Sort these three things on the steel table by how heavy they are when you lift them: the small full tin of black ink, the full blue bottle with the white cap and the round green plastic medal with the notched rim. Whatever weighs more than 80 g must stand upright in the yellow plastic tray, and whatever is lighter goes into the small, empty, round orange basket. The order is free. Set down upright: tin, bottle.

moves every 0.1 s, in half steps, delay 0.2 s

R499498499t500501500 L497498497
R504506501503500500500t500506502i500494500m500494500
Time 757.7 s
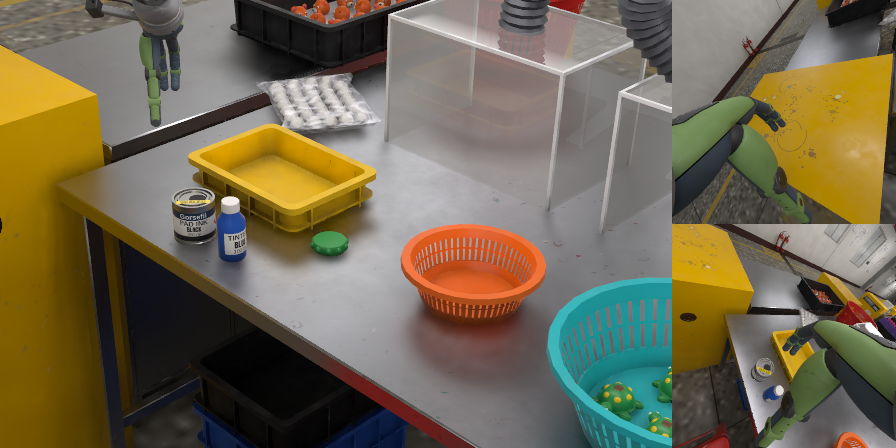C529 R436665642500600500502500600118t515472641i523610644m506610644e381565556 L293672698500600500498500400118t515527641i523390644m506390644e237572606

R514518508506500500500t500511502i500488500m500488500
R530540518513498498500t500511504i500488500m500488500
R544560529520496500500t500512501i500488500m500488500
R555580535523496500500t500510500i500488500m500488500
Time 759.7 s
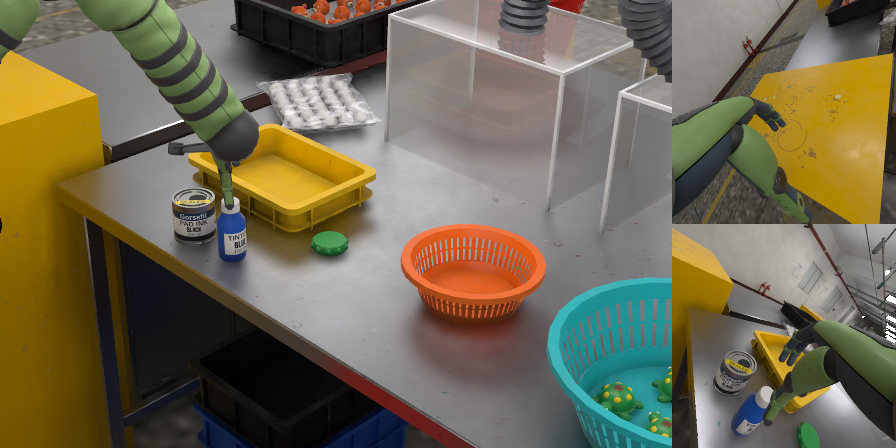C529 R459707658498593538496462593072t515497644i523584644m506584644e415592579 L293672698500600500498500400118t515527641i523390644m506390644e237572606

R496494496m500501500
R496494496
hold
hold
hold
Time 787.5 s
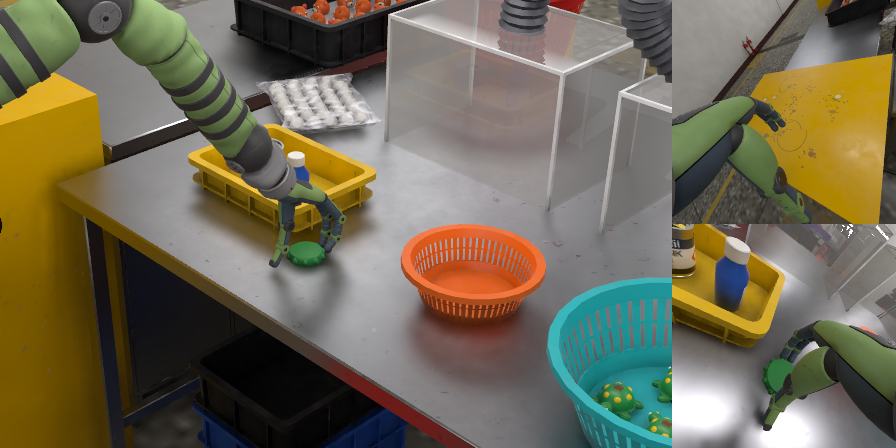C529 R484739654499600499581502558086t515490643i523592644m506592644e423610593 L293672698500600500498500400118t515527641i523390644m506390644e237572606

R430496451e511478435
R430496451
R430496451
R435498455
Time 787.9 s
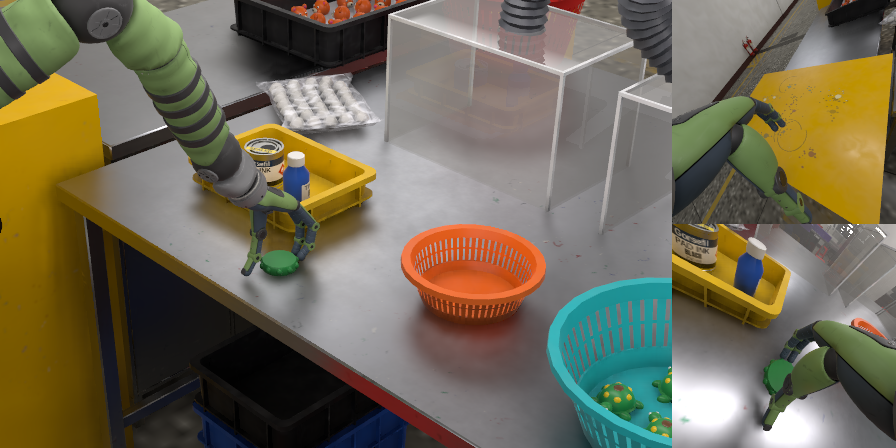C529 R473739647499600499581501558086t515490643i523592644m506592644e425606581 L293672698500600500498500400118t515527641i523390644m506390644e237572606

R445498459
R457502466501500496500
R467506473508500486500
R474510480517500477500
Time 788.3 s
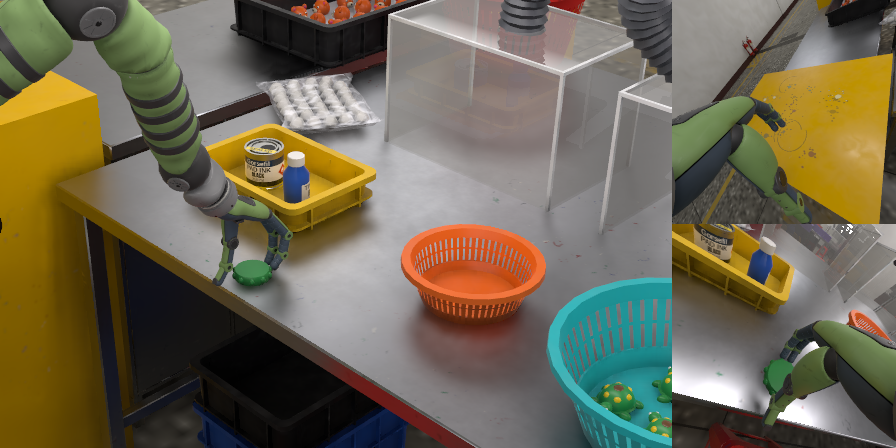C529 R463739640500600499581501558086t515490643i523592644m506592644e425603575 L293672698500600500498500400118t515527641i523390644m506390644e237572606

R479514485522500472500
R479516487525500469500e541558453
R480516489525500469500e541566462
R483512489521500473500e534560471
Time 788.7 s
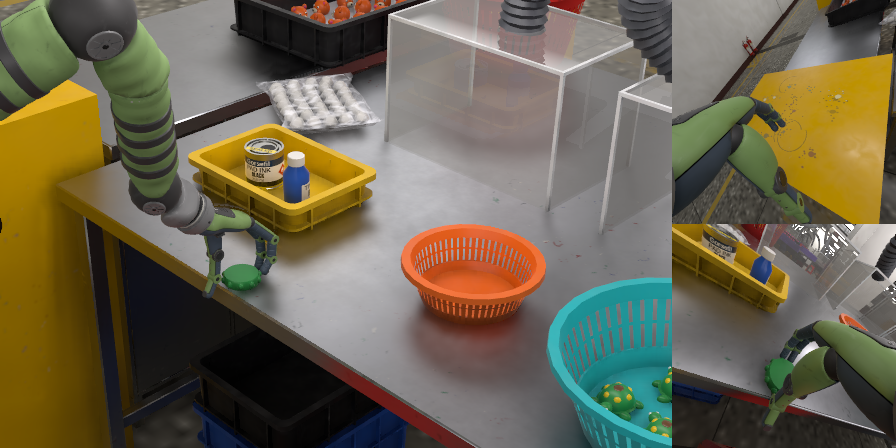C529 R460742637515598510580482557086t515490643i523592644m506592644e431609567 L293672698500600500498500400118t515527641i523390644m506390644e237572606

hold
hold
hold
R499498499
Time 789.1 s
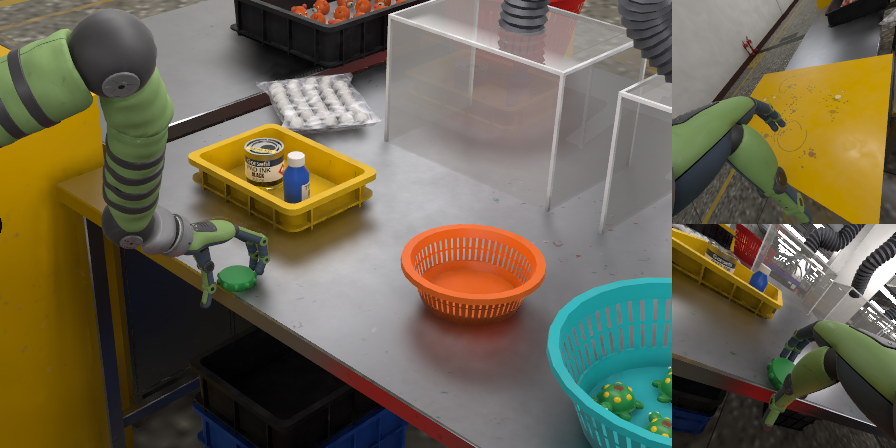C529 R459743637526595519577468555086t515490643i523592644m506592644e435616564 L293672698500600500498500400118t515527641i523390644m506390644e237572606

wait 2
Rt500502500i500498500m500498500
Rt500507501i500492500m500492500
Rt500511502i500488500m500488500
Rt500511502i500488500m500488500
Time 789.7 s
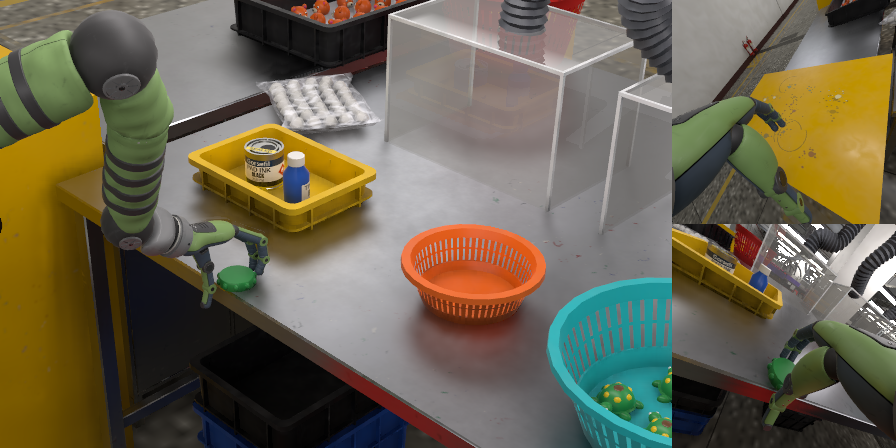C529 R459743637526595519577468555084t515492643i523591644m506591644e435617563 L293672698500600500498500400118t515527641i523390644m506390644e237572606

Rt500502501i500499500m500501500
Rt500506502i499497499m500500499
Rt500510503i499495499m500498499
R499490499m500496499
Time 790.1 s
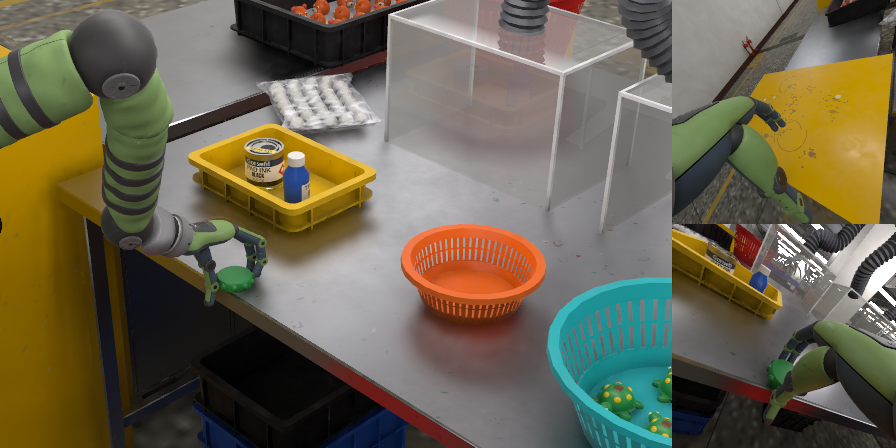C529 R459743637526595519577468555074t515497645i523586644m506587644e435617563 L293672698500600500498500400118t515527641i523390644m506390644e237572606

R499478499t500510502i500491499m500494499
R500458500t500508501
R503444503
R513436510
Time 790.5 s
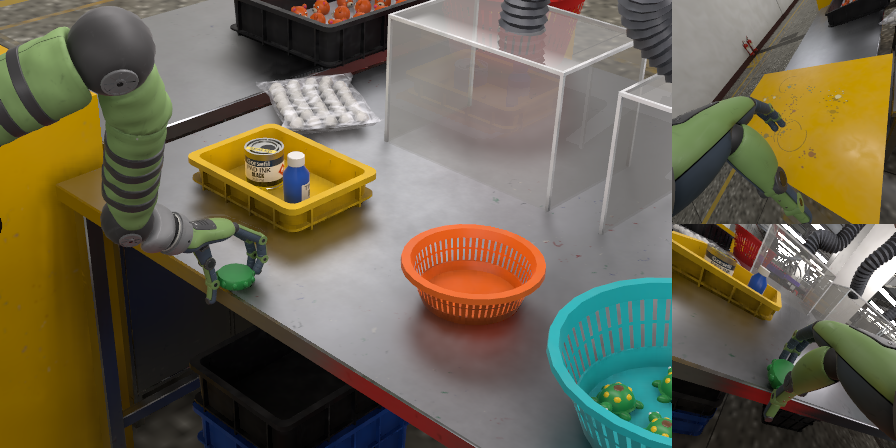C529 R459741637526595519577468555072t515499646i523586644m506586644e433614563 L293672698500600500498500400118t515527641i523390644m506390644e237572606

R521438515
R523452517
R518468513
R510482507
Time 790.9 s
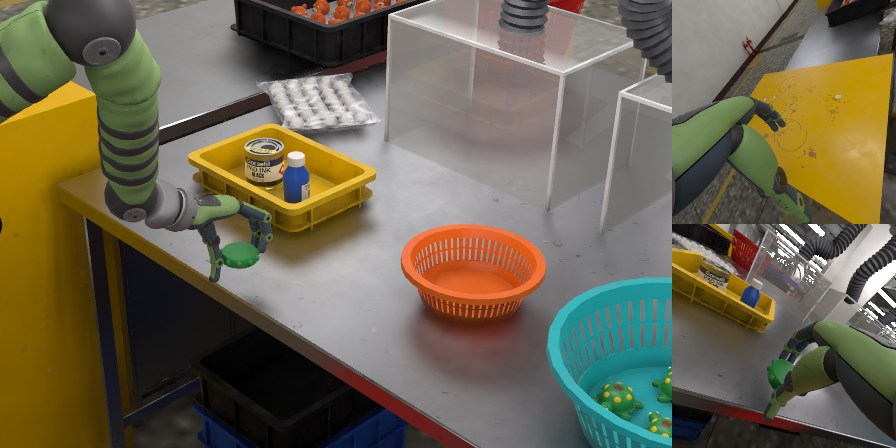C529 R462731639526595519577468555072t515498645i523585644m506586644e428605564 L293672698500600500498500400118t515527641i523390644m506390644e237572606

hold
R501494501501500499500
hold
R499498499
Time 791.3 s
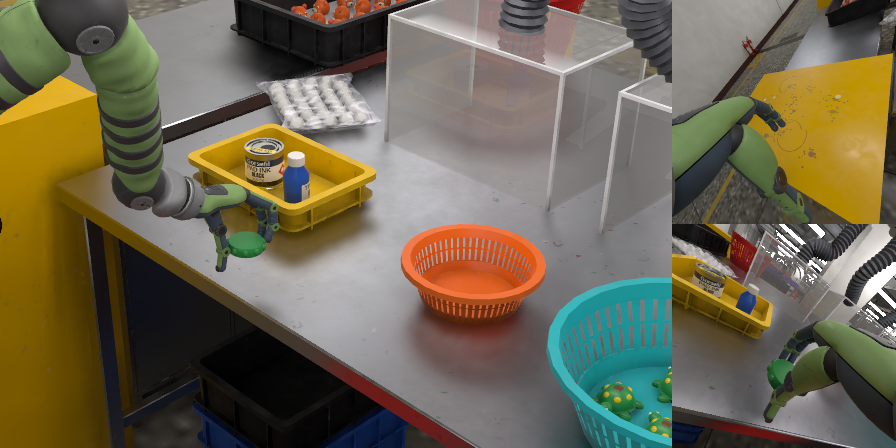C529 R464729640526595519577468555072t515498645i523585644m506586644e427603564 L293672698500600500498500400118t515527641i523390644m506390644e237572606

hold
R500488497499498499500e497496494
R504470499494496497500e484478496
R523448497490494496500
R552434493486490494500
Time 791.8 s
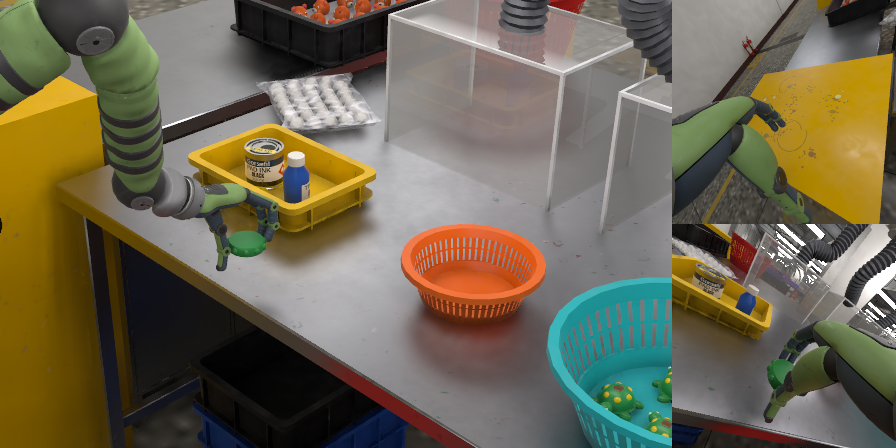C529 R464727640527595518576467556072t515498645i523585644m506586644e427602563 L293672698500600500498500400118t515527641i523390644m506390644e237572606

R585432485482488493500
R609444481477486492500
R623460481476486490500
R629474481476486490500e511514508
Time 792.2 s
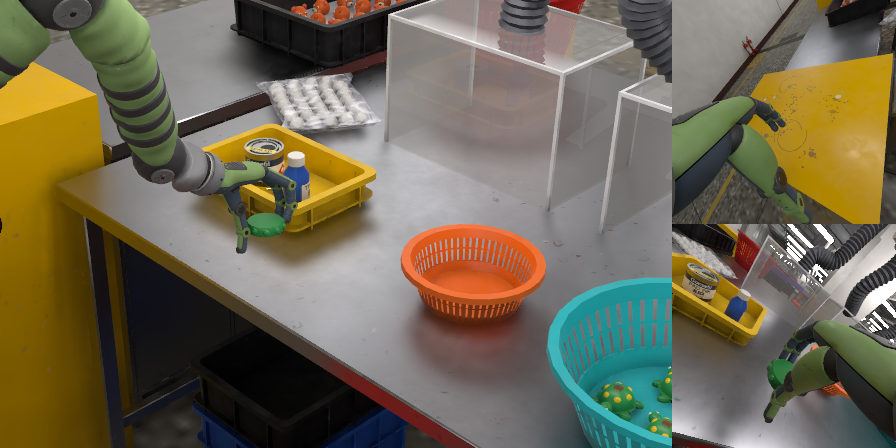C529 R474718638529595512572470563072t515498645i523585644m506586644e422596563 L293672698500600500498500400118t515527641i523390644m506390644e237572606

R633484479476486490500
R633490479477486492500
R633496479477486492500
R633496479477486489500
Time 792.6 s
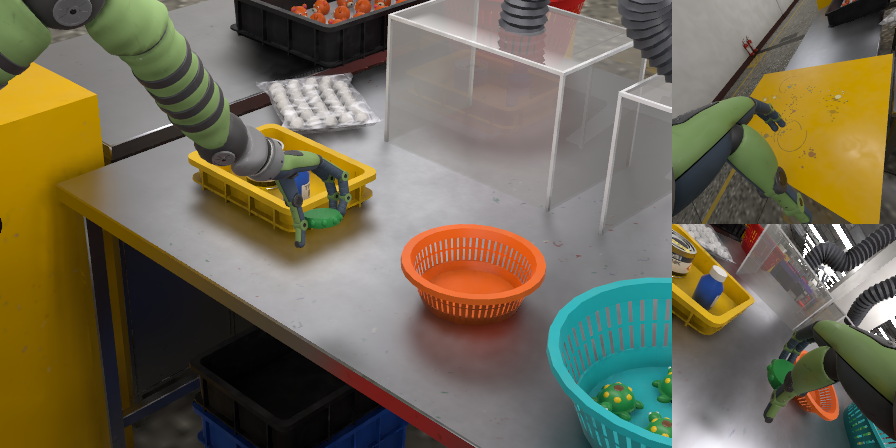C529 R500714634534594499564478574072t515498645i523585644m506586644e423597566 L293672698500600500498500400118t515527641i523390644m506390644e237572606

R631500478477486489500
R631504478476486490500
R631514478476486490500t501508501m500495499
R629524481476484490500
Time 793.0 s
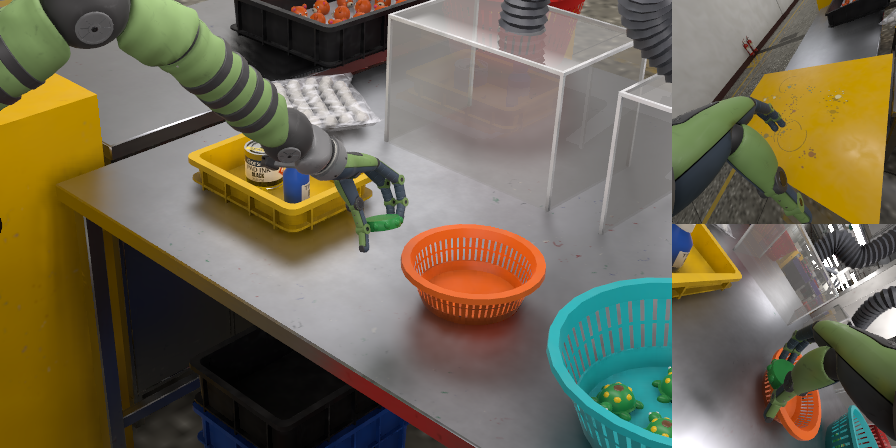C529 R524715630539591489556486582072t515498645i523585644m506586644e428607572 L293672698500600500498500400118t515527641i523390644m506390644e237572606

R620542481477486489500
R609564484479486490500
R588580485483488492500
R561586487
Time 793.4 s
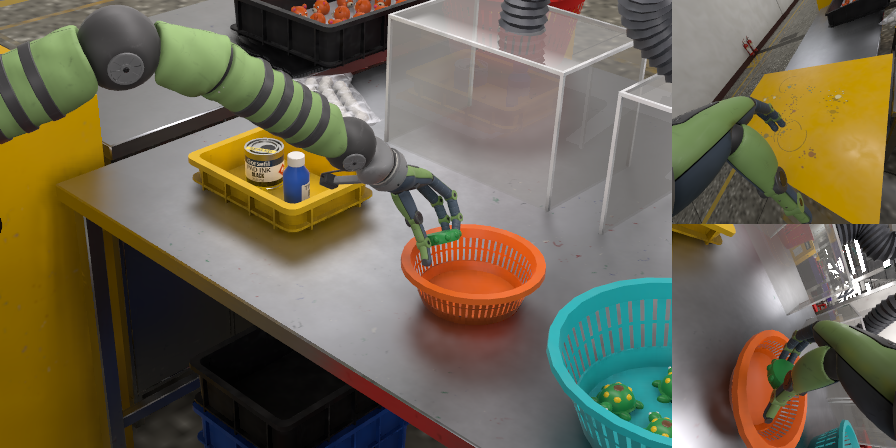C529 R546721627545587480548495588073t516498645i523585644m506586644e436626579 L293672698500600500498500400118t515527641i523390644m506390644e237572606

R535576490496498496500
R516558496
R504536499500500497500
hold
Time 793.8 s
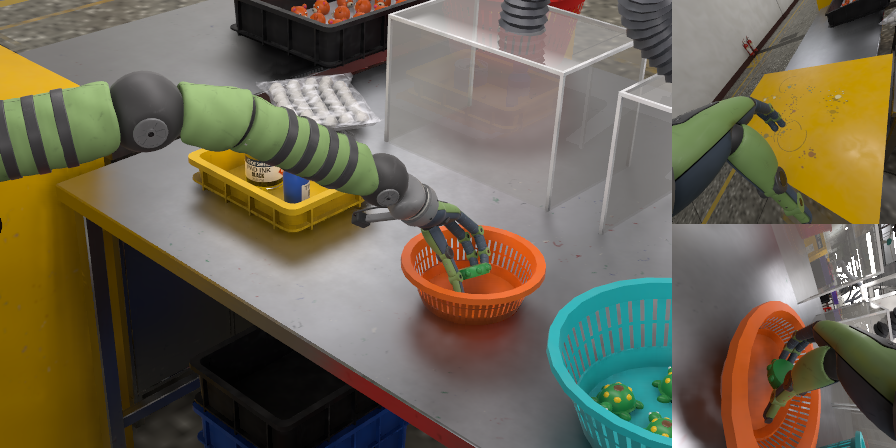C529 R554734625547585477545499589073t516498645i523585644m506586644e439642580 L293672698500600500498500400118t515527641i523390644m506390644e237572606

hold
hold
Rt500507502i499494500m500497500
Rt500502501i500498500m500499500
Rt500499500i500501500m500501500
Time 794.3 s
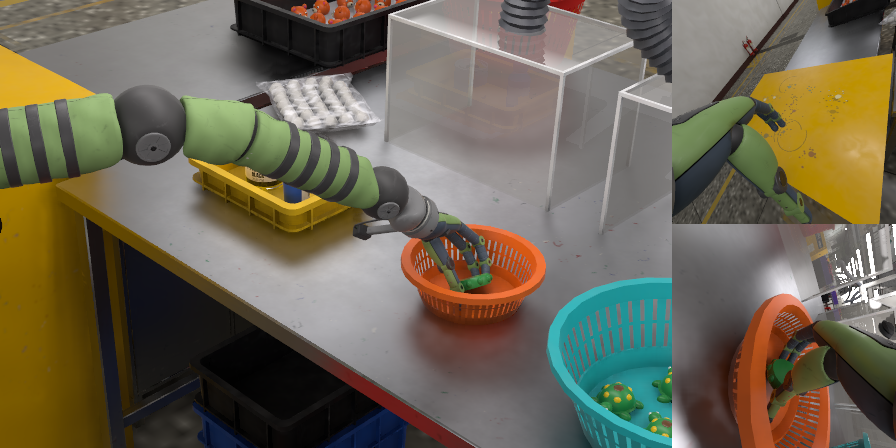C529 R555738625548585477545498589073t516498645i523585644m506586644e440647581 L293672698500600500498500400118t515527641i523390644m506390644e237572606

Ri500501500m500501500
Rt500498499i500502500m500502500
Rt500498499i500502500m500502500
Rt500494499i500505500m500505500
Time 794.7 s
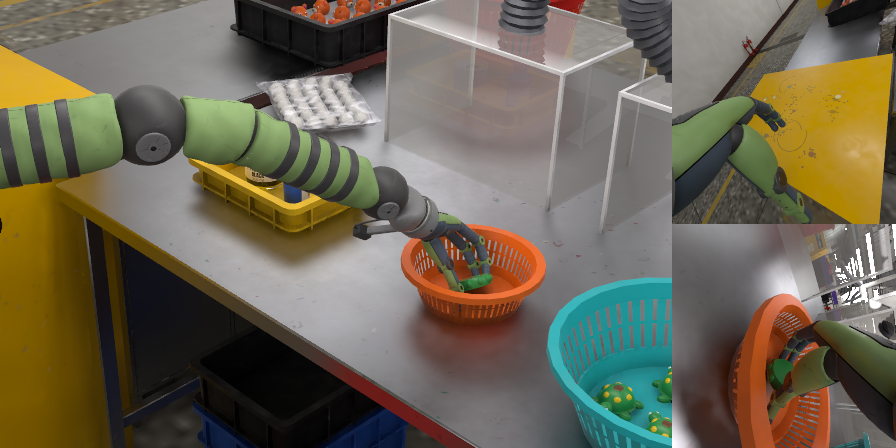C529 R555738625548585477545498589077t515496644i523588644m506588644e440647581 L293672698500600500498500400118t515527641i523390644m506390644e237572606

Rt500495499i500504500m500503500
Ri500502500
hold
hold
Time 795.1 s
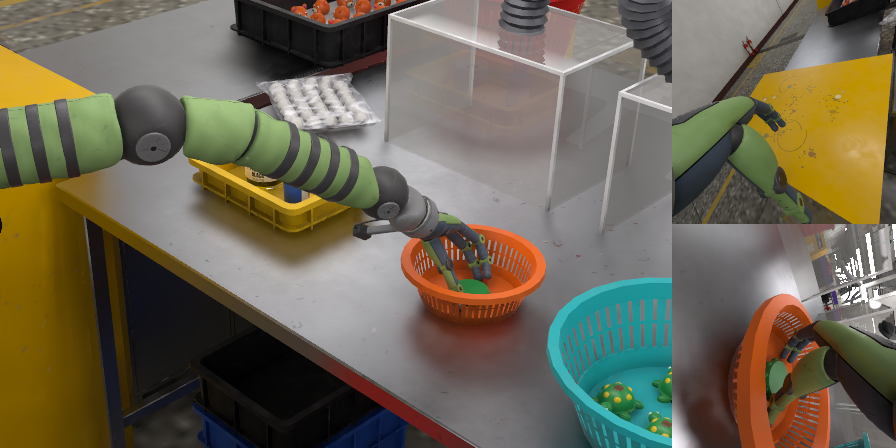C529 R555738625548585477545498589086t515491643i523592644m506592644e440647581 L293672698500600500498500400118t515527641i523390644m506390644e237572606

R499482499
R497464497
R494436497
R489416494
R483396492506500503500
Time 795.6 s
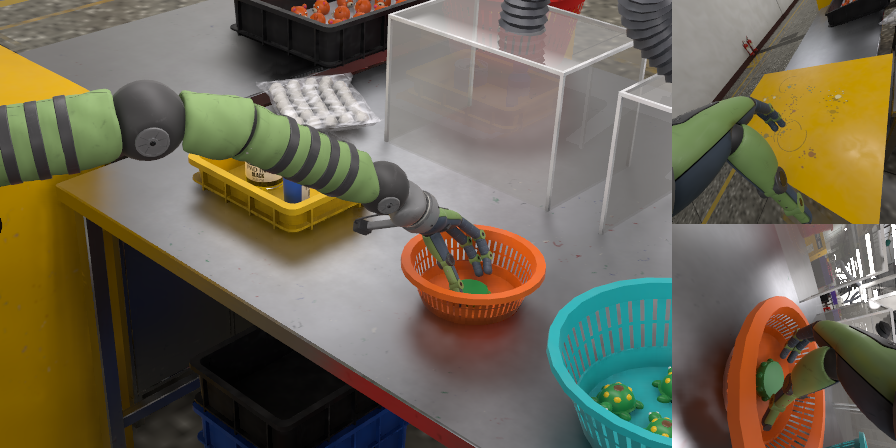C529 R555733625548585477545498589086t515491643i523592644m506592644e439643580 L293672698500600500498500400118t515527641i523390644m506390644e237572606

R473388487511498508500
R459390479518498515500
R443400472523496520500e481406428
R430420468526496522500
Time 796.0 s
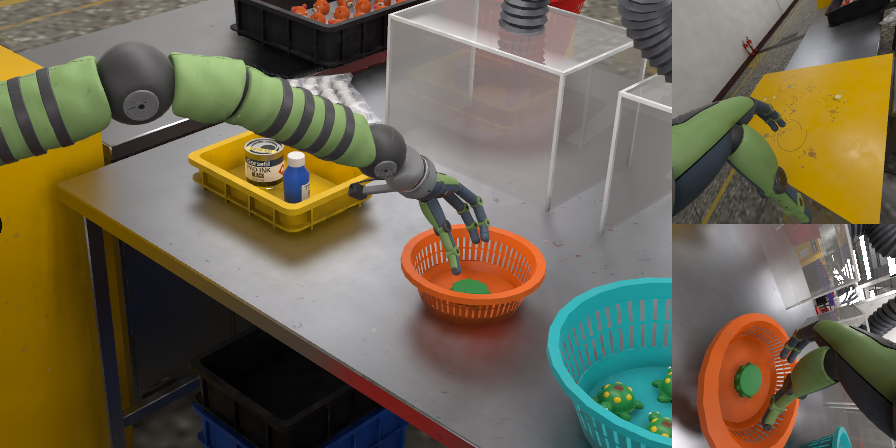C529 R551716624545588482545495589086t515491643i523592644m506592644e437627574 L293672698500600500498500400118t515527641i523390644m506390644e237572606

R422440468524496521500
R429464472520496517500
R442480479516498513500
R463492486
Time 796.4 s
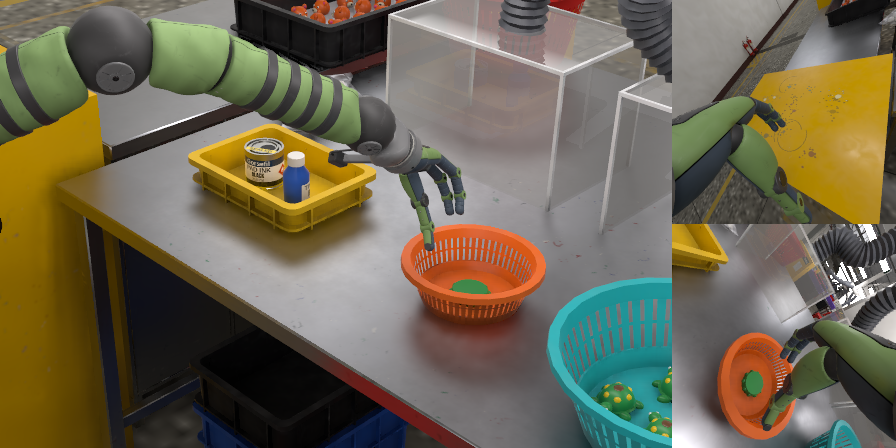C529 R538705619535594496544488589086t515491643i523592644m506592644e433613560 L293672698500600500498500400118t515527641i523390644m506390644e237572606

hold
hold
hold
hold
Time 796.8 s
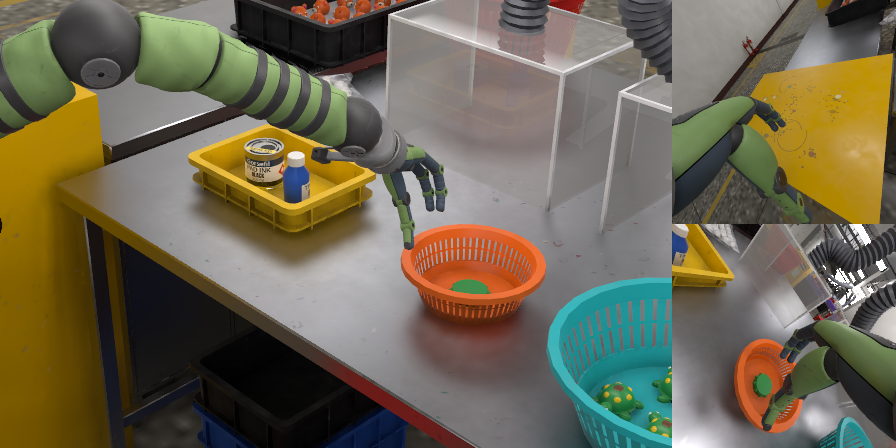C529 R533704618532595499544486589086t515491643i523592644m506592644e432610556 L293672698500600500498500400118t515527641i523390644m506390644e237572606

hold
hold
R499498496
hold
hold
R499498499
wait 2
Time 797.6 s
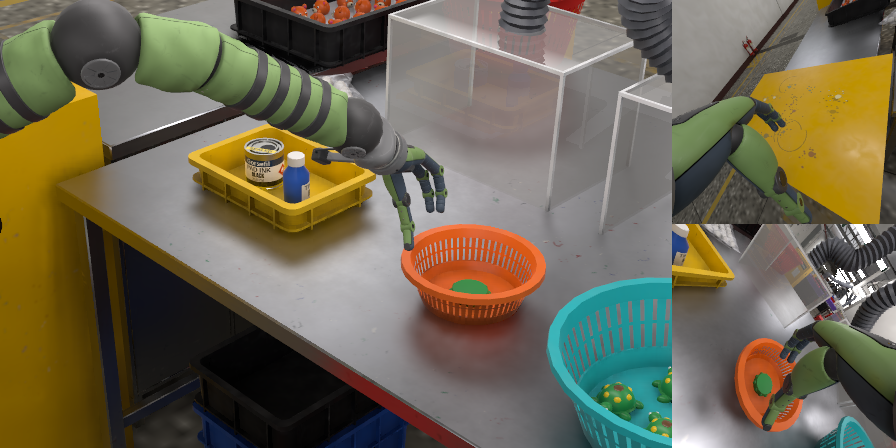C529 R534704618531595499544486589086t515491643i523592644m506592644e432610556 L293672698500600500498500400118t515527641i523390644m506390644e237572606

hold
hold
hold
hold
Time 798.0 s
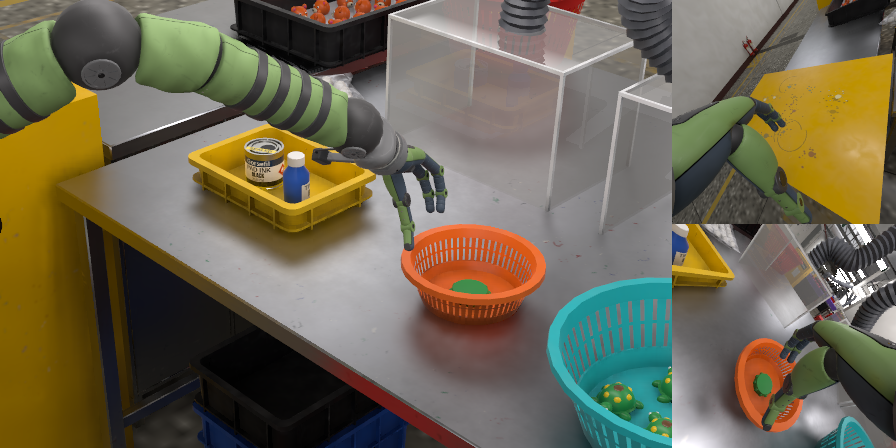C529 R534704618531595499544486589086t515491643i523592644m506592644e432610556 L293672698500600500498500400118t515527641i523390644m506390644e237572606

hold
hold
hold
hold
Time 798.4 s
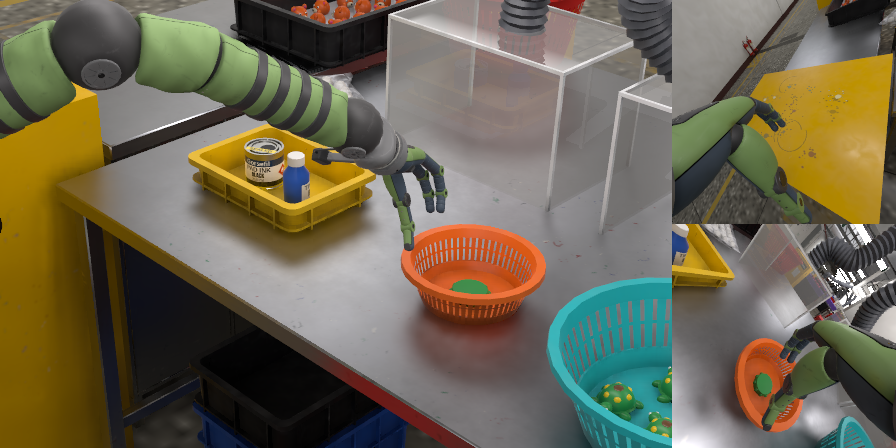C529 R534704618531595499544486589086t515491643i523592644m506592644e432610556 L293672698500600500498500400118t515527641i523390644m506390644e237572606

done
